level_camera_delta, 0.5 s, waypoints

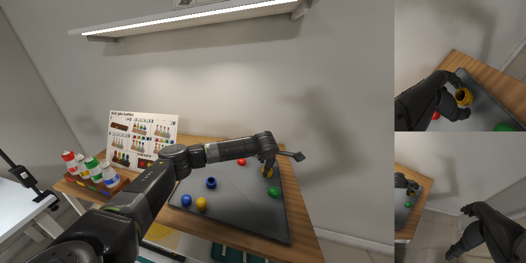R 373 104 112, 0 100 0, 64 0 77, 96, tips 15 -12 123, 21 106 124, 4 106 125, -13 107 122, -28 104 102. L 278 481 472, 0 100 0, -58 0 -82, 58, tips 15 -10 124, 24 -83 125, 6 -83 125, -10 -40 66, -22 -39 59. Base. Camera 511, -4 49 87, 100 7 0

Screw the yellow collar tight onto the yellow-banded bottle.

R500500500500500500500t500500500 L501500500500502499478t500488500i500513500m500513500r500500500l500500500 B500500500
